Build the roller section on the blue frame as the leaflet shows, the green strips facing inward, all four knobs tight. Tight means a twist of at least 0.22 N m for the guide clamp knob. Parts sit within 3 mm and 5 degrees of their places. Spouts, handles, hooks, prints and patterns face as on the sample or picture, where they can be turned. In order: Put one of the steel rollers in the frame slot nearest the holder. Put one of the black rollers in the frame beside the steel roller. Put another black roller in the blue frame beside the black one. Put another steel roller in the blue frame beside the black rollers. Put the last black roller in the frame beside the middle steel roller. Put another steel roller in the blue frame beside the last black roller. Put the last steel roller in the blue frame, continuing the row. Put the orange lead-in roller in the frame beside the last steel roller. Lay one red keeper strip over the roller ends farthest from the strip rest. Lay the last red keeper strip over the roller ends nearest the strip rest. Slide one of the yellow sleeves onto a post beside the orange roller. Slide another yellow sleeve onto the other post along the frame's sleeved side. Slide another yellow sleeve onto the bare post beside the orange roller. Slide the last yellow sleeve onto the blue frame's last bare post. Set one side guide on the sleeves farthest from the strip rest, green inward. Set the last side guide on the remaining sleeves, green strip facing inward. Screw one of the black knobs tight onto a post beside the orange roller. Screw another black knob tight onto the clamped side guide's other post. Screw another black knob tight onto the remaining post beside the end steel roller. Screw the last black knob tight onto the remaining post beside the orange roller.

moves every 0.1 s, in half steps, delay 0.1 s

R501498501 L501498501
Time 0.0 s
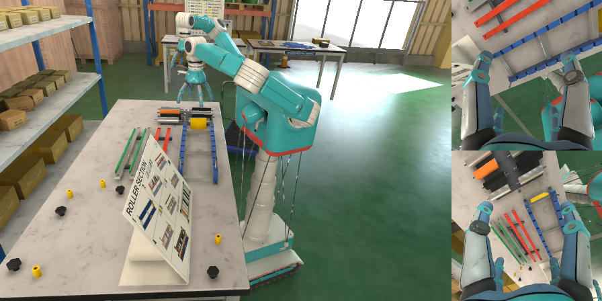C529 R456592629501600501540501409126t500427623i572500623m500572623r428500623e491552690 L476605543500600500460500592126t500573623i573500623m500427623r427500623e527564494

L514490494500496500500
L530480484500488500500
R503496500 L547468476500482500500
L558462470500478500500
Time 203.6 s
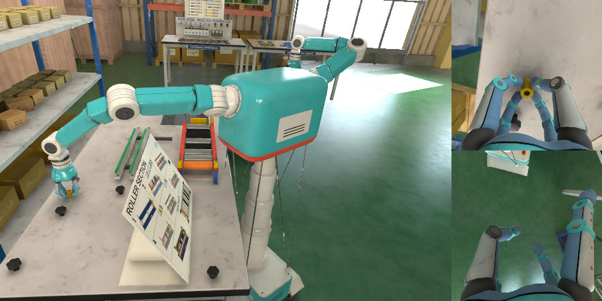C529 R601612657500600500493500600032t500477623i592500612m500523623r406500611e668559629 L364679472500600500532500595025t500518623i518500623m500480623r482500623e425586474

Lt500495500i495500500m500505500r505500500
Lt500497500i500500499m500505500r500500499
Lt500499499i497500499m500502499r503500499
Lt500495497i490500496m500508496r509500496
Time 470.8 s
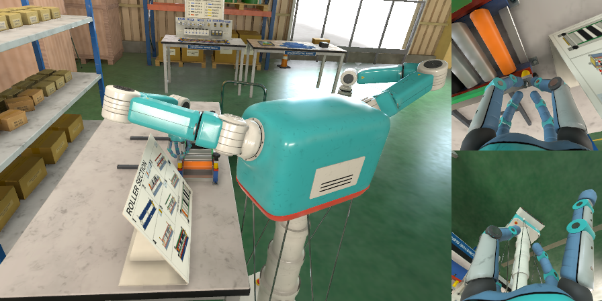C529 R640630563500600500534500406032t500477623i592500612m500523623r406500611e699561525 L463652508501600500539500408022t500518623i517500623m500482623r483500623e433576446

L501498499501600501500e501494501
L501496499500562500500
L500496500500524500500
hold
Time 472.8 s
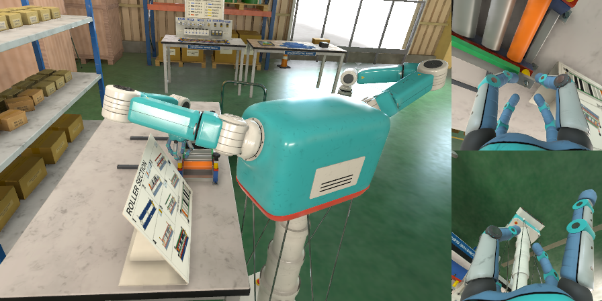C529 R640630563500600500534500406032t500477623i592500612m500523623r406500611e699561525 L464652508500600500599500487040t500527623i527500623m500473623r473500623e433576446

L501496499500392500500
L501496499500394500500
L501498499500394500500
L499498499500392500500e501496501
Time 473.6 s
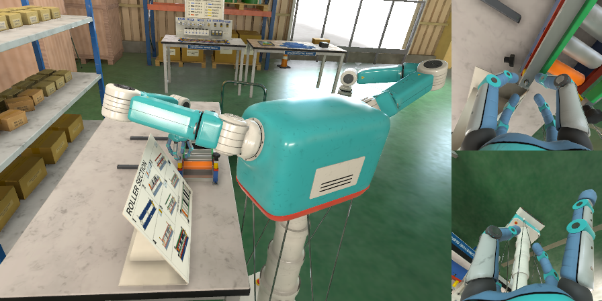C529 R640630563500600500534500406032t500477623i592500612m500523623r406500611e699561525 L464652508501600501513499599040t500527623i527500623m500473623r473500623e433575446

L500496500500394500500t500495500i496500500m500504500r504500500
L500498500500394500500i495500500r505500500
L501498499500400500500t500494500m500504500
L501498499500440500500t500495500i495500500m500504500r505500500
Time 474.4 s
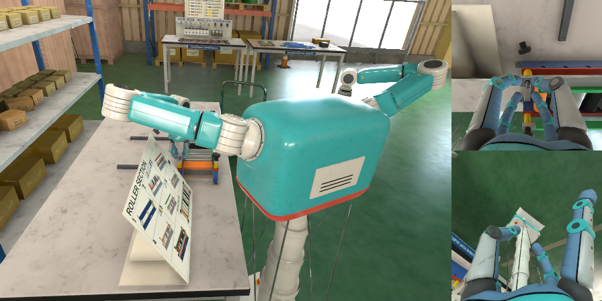C529 R640630563500600500534500406032t500477623i592500612m500523623r406500611e700561525 L464652508501600500430500571025t500518623i519500623m500480623r481500623e433575446

L500498497500606500500t500500499i499500500m500502500r501500500
L501498499501608501500t500502501e500498500
L501498499501606501500m500497502
L500498500501606501500
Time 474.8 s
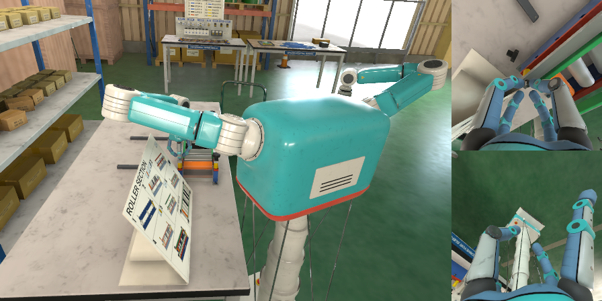C529 R640630563500600500534500406032t500477623i592500612m500523623r406500611e699561525 L463652507501600500499500600018t500516622i516500622m500484622r484500622e433575446

L499498499500600500500
L499498499500564500500
L501498499
L501498499500504500500
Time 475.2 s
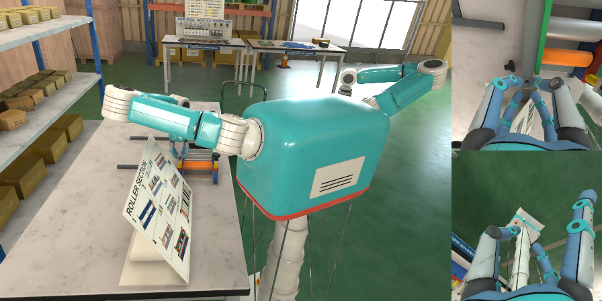C529 R640630563500600500534500406032t500477623i592500612m500523623r406500611e699561525 L463652508501600500560499580022t500518623i517500623m500482623r483500623e433575446

hold
hold
L501496499500542500500e501494501
L501496499501586501500
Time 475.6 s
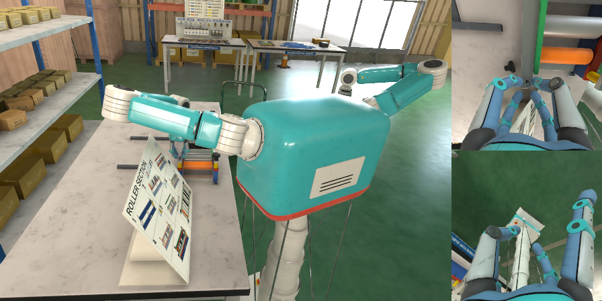C529 R640630563500600500534500406032t500477623i592500612m500523623r406500611e699561525 L463652508501600500562499579022t500518623i517500623m500482623r483500623e433576446

L500498500501604501500
L500498500500606500500
L500498500500606500500
L501498499500608500500e500498500
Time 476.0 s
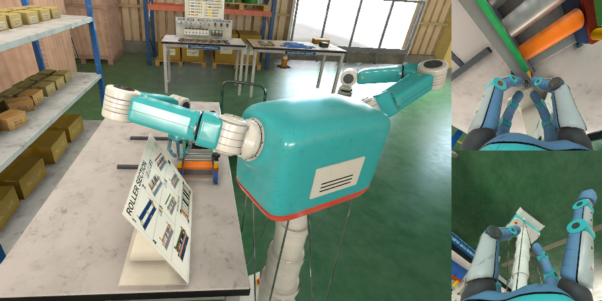C529 R640630563500600500534500406032t500477623i592500612m500523623r406500611e699561525 L463652508500600500598499521022t500518623i517500623m500482623r483500623e433576446

L500498497500608500500
L501496499501600501500
L500498500501562501500
L500498500500524500500
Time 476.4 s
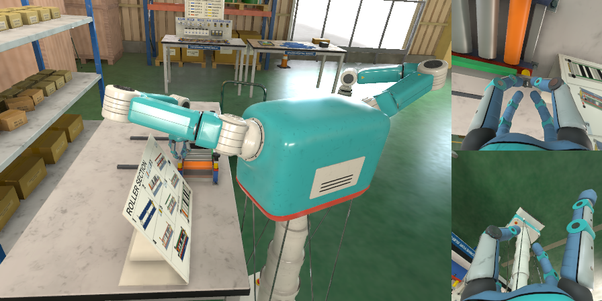C529 R640630563500600500534500406032t500477623i592500612m500523623r406500611e700561525 L464652508500600500585500447022t500518623i517500623m500482623r483500623e433576446

hold
hold
L500498497500498500500t500504500i505500500m500496500r496500500
L500498497500496500500t500509500i510500500m500491500r491500500
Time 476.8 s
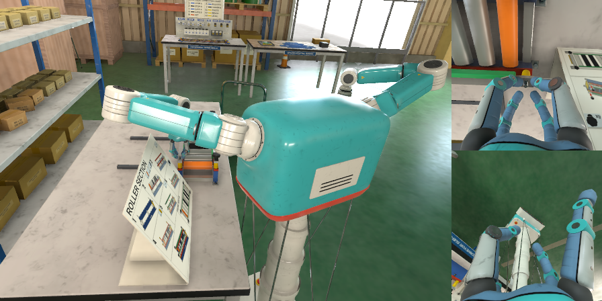C529 R640630563500600500534500406032t500477623i592500612m500523623r406500611e700561525 L463652508501600500579500438022t500518623i517500623m500482623r483500623e433576446

L501496499500494500500i509500500r491500500
L500496500500488500500
L500498500500454500500
L501498499500416500500e501494501
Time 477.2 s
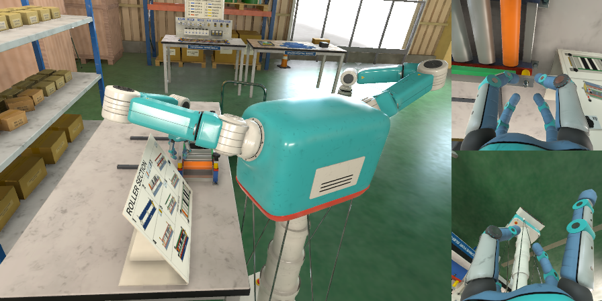C529 R640630563500600500534500406032t500477623i592500612m500523623r406500611e700561525 L463652508501600500584500446038t500526623i526500623m500474623r474500623e433576446

L501498499500396500500
L500496500500394500500
L499498499500394500500
L500498497500392500500
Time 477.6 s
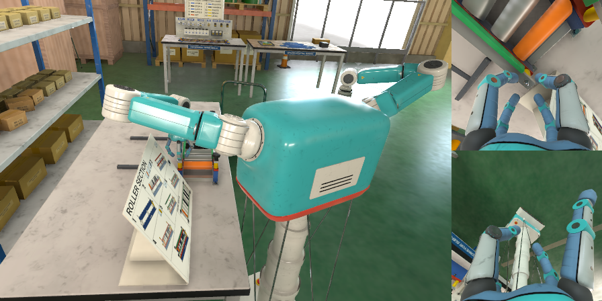C529 R640630563500600500534500406032t500477623i592500612m500523623r406500611e700561525 L464652508500600500600500507039t500527623i527500623m500474623r473500623e433575446

L501498499500392500500e500494500
L501498499500394500500
L500496500500394497500
L500498500500394497500
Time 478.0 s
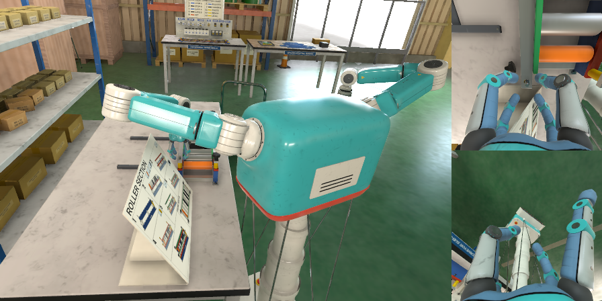C529 R640630563500600500534500406032t500477623i592500612m500523623r406500611e700561525 L464652507500600500558500582039t500527623i527500623m500474623r473500623e433575446

L500498500500392500500e500496500
L501498499499392501500
L501496499500394500500
L501498499500394500500
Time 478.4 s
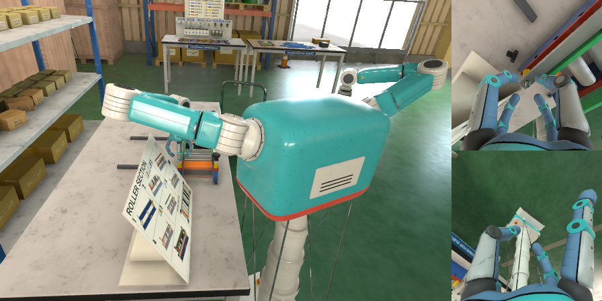C529 R640630563500600500534500406032t500477623i592500612m500523623r406500611e699561525 L464652508500600500482500598039t500527623i527500623m500474623r473500623e433575446

L500498500500394500500e500496500
L500498500499394499500
L500496500499392499500
L500498497500392500500
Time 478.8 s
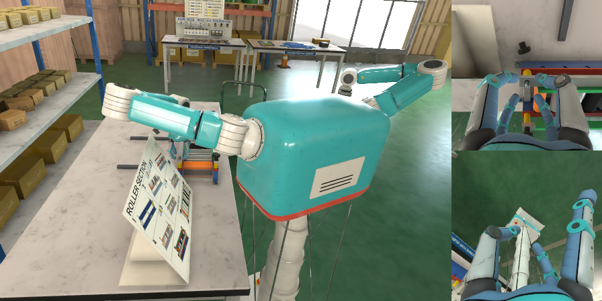C529 R640630563500600500534500406032t500477623i592500612m500523623r406500611e699561525 L463652508501600500418501557039t500527623i527500623m500474623r473500623e433574446

L500498497500394500500e501494501
L501498499500394500500t500495500i496500500m500504500r504500500
L500496500500392500500t500494500i495500500r505500500
L501498499499400499500t500494500m500504500
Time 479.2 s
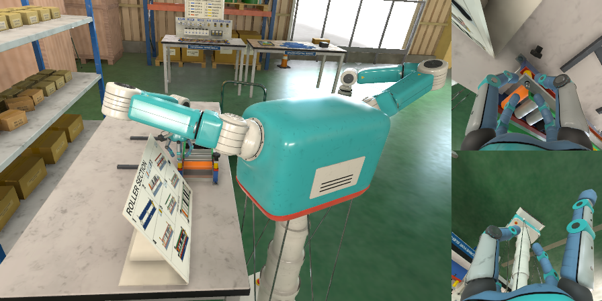C529 R640630563500600500534500406032t500477623i592500612m500523623r406500611e699561525 L464652508500600500402500482036t500524623i525500623m500475623r475500623e433574446

L501498499499440499500t500496500i495500500m500505500r505500500
L501498499500490500500t500496500i495500500r505500500
L500498500501546501500m500504500e501496501
L499498499500586500500t500495498i494500498m500506498r506500498
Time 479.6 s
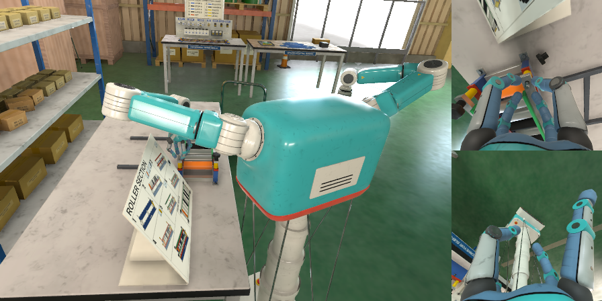C529 R640630563500600500534500406032t500477623i592500612m500523623r406500611e699561525 L464652508501600500411501454025t500519623i520500623m500480623r480500623e433574447

L501496499500602500500t500499500i498500500m500502500r501500500
L501496499500606500500t500501500
L501498499501608501500i501500501r499500501
L499498499501608501500e501496501
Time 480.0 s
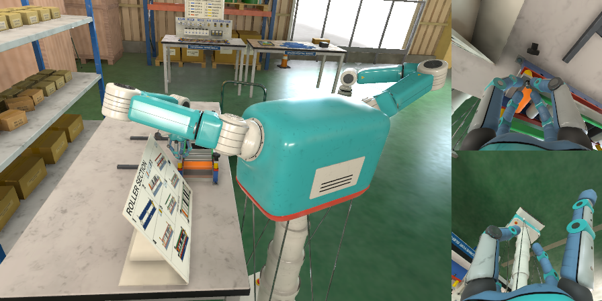C529 R640630563500600500534500406032t500477623i592500612m500523623r406500611e700561525 L464652508501600500404501527021t500517623i517500623m500482623r482500623e433574446

L499498499500606500500
L500496500500598500500
L501498499500564500500
L501498499
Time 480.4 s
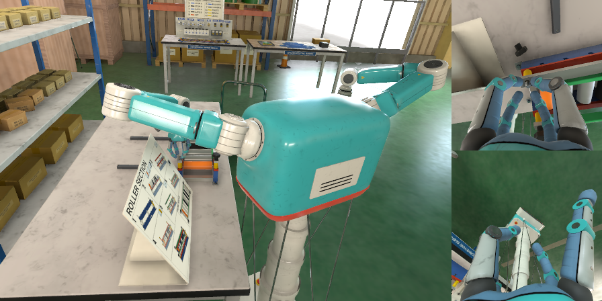C529 R640630563500600500534500406032t500477623i592500612m500523623r406500611e700561525 L463652508501600500446500584022t500518623i518500623m500482623r482500623e433574446

hold
hold
L501498499500544500500
L501498499501588501500
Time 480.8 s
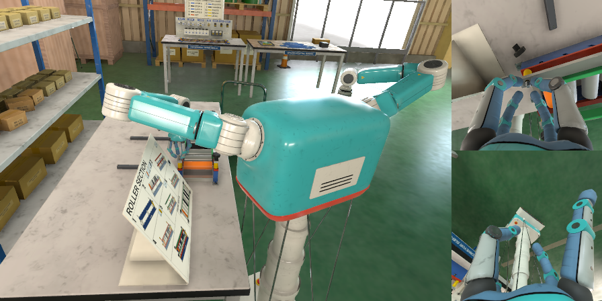C529 R640630563500600500534500406032t500477623i592500612m500523623r406500611e700561525 L463652508501600500453500588022t500518623i518500623m500482623r482500623e433575447

L500498500503604500500
L499496499501606499500e500498497
L499498499500606500500
L500498500501606501500
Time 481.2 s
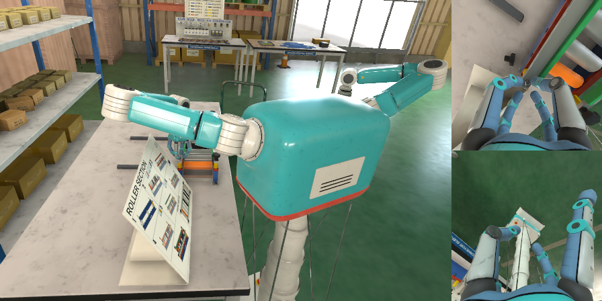C529 R640630563500600500534500406032t500477623i592500612m500523623r406500611e699561525 L463652507501600500527500596022t500518623i518500623m500482623r482500623e433575446

L501498499501606501500
L501496499500600500500e500498500
L501498499500564500500
L500498500
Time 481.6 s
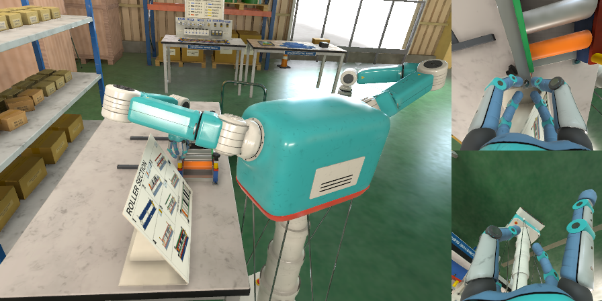C529 R640630563500600500534500406032t500477623i592500612m500523623r406500611e699561525 L463652508501600500584499554022t500518623i518500623m500482623r482500623e433575446

L501498499500504500500
hold
L501496499500506500500
L500496500501542501500
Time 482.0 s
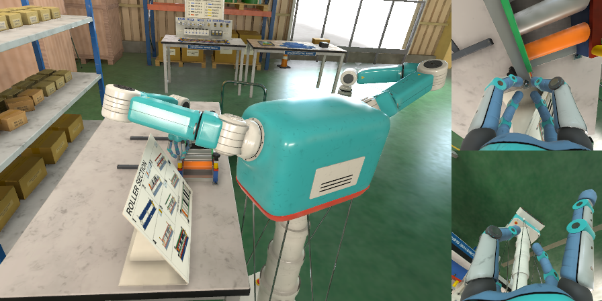C529 R640630563500600500534500406032t500477623i592500612m500523623r406500611e699561525 L464652508501600500587499549022t500518623i518500623m500482623r482500623e433575446

L499498499501582501500
L499498499500602500500
L501498499500606500500e500498500
L501498499500608500500
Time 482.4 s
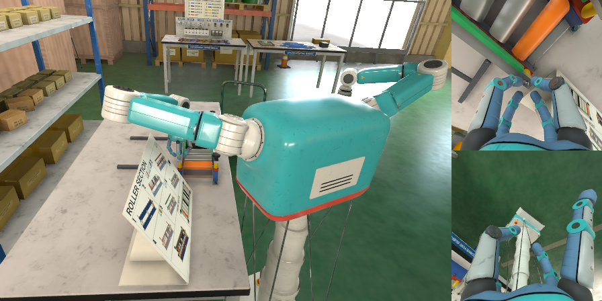C529 R640630563500600500534500406032t500477623i592500612m500523623r406500611e699561525 L463652508501600500600499502022t500518623i518500623m500482623r482500623e433576446

L501498499501608501500
L500498500501606501500
L499498499500598500500
L500498500500562500500e500496500
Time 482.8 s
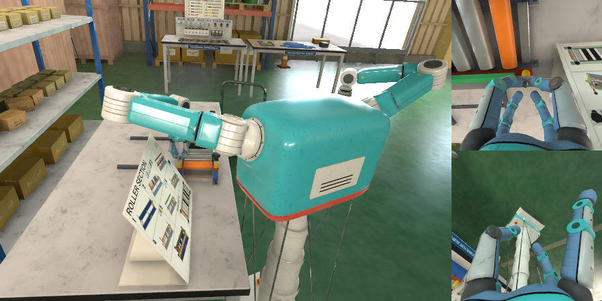C529 R640630563500600500534500406032t500477623i592500612m500523623r406500611e700561525 L463652508501600501572500431022t500518623i518500623m500482623r482500623e433576446

L501498499500524500500
L501496499
hold
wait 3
L500496500
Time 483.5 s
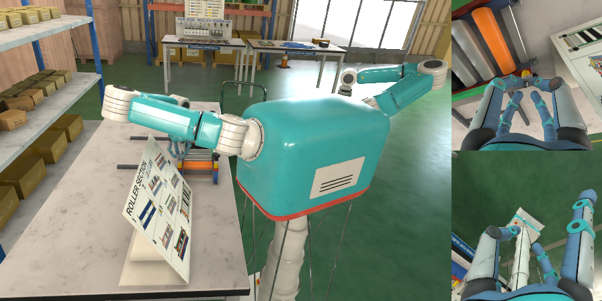C529 R640630563500600500534500406032t500477623i592500612m500523623r406500611e700561525 L463652508501600500550500414022t500518623i518500623m500482623r482500623e433576446

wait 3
Lt500508500i509500500m500492500r491500500
L499498499500496500500t500509500m500491500
hold
L501498499500488500500t500503500
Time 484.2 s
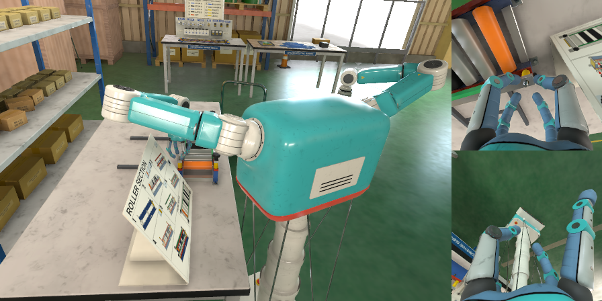C529 R640630563500600500534500406032t500477623i592500612m500523623r406500611e700561525 L463652508501600500551500414032t500524623i523500623m500477623r477500623e433576446

L501498499500454500500
L501498499500416500500
L500498500500398500500
L500498500500394500500e500496500
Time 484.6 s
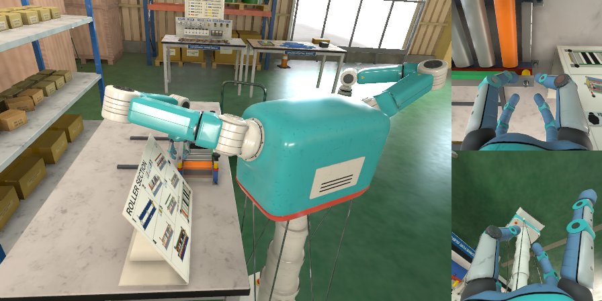C529 R640630563500600500534500406032t500477623i592500612m500523623r406500611e700561525 L463652508501600500582500443040t500527623i526500623m500473623r473500623e433576446

L501498499499392499500
L501496499499392499500
L500498497500392500500
L499498499500394500500e501494501
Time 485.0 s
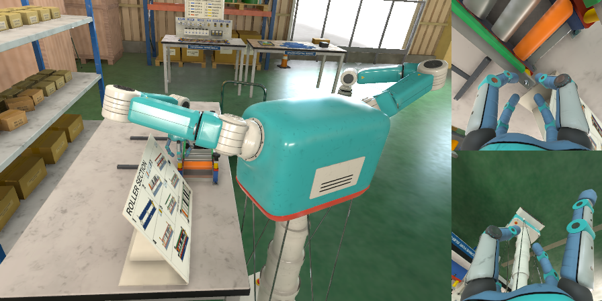C529 R640630563500600500534500406032t500477623i592500612m500523623r406500611e700561525 L463652508501600500598499518040t500527623i526500623m500473623r473500623e433576446

L500498500500394500500
L501496501500392500500
L501496499500394500500
L500498497500394500500
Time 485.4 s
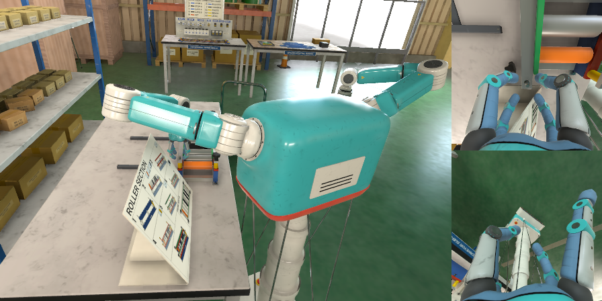C529 R640630563500600500534500406032t500477623i592500612m500523623r406500611e699561525 L463652508500600500556499583040t500527623i526500623m500473623r473500623e433575446

L500498497499394499500e501496501
L501498499499392499500
L500496500500392500500
L501498499500392500500
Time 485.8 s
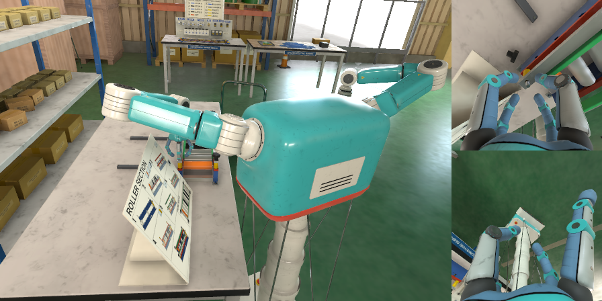C529 R640630563500600500534500406032t500477623i592500612m500523623r406500611e699561525 L463652508501600500482500598040t500527623i526500623m500473623r473500623e433575446

L501498499500394500500e500496500
L500498500500394500500
L500496500500394500500
L501498499499392499500t500496500i496500500m500504500r504500500
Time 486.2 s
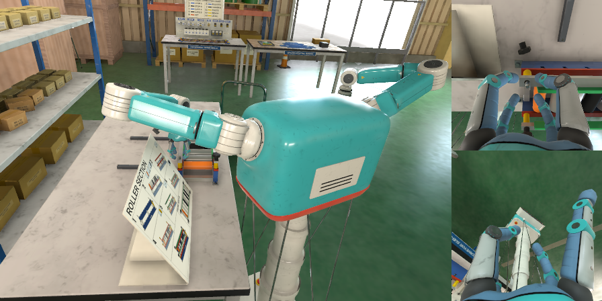C529 R640630563500600500534500406032t500477623i592500612m500523623r406500611e700561525 L463652508500600500418500557040t500527623i526500623m500473623r473500623e433574446

L500498497499392499500t500495500i495500500m500505500r505500500e501494501
L500498500500402500500t500495500i495500500r505500500
L500496500500442500500t500495500i495500500m500505500r505500500
L501498499500490500500t500495500i495500500m500505500r505500500
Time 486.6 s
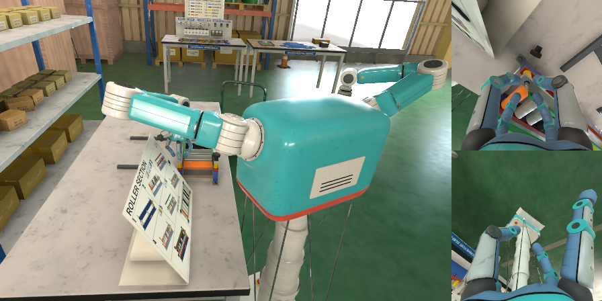C529 R640630563500600500534500406032t500477623i592500612m500523623r406500611e699561525 L463652508501600500400501493032t500522623i523500623m500477623r477500623e433574446

L500498497500544500500t500498499i497500499m500503499r503500499
L501498499500586500500t500493496i489500495m500511495r511500495
L500496500501604501500t500497499i495500498m500504498r505500498
L500498500501606501500t500492497i489500495m500511495r511500495e500498500
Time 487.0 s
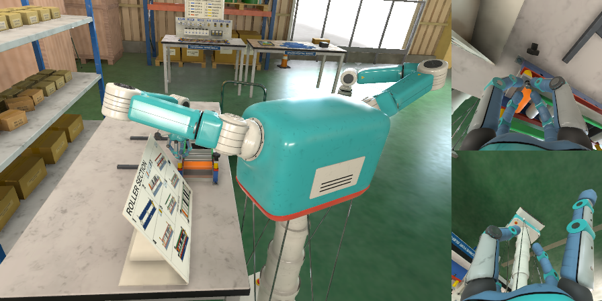C529 R640630563500600500534500406032t500477623i592500612m500523623r406500611e699561525 L463652508501600500404501527018t500516621i515500621m500485621r485500621e433574446

L501498499500606500500t500489495i485500492m500515492r515500492
L501498499500606500500t500488494i484500491m500516491r517500491
L500498497501606501500t500508504i510500505m500491505r490500505
L499498499501600501500t500510505r488500506
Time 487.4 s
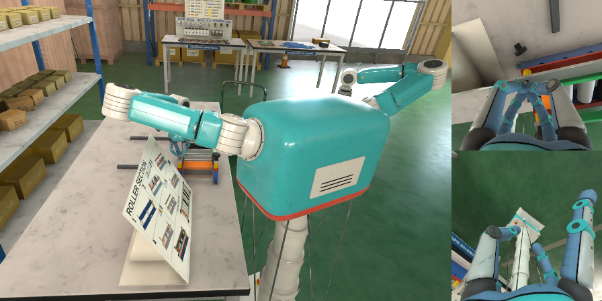C529 R640630563500600500534500406032t500477623i592500612m500523623r406500611e699561525 L463652508501600500450500587002t500508618i506500617m500493617r494500617e433574446

L500496500500564500500
L500496500500524500500
L501498499
hold
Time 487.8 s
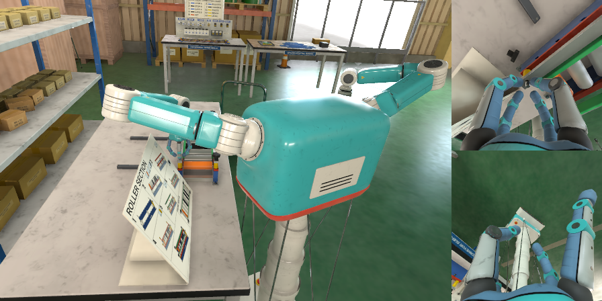C529 R640630563500600500534500406032t500477623i592500612m500523623r406500611e699561525 L463651508501600500486500599021t500518623i517500623m500483623r483500623e433575446

hold
hold
L500498500500542500500e501494501
L500498500500586500500
L500496500501606501500
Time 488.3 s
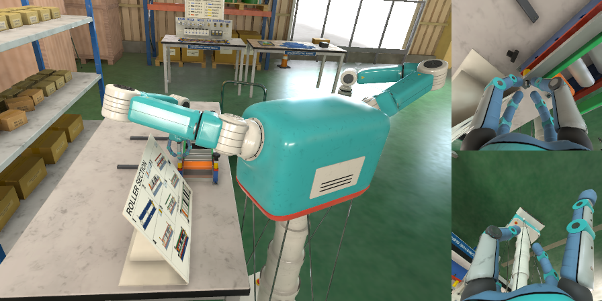C529 R640630563500600500534500406032t500477623i592500612m500523623r406500611e699561525 L463652508501600500498500600022t500518623i518500623m500483623r482500623e433575446

L501498499500606500500
L501498499500606500500
L501496499501606501500e500500500
L500496497501608501500
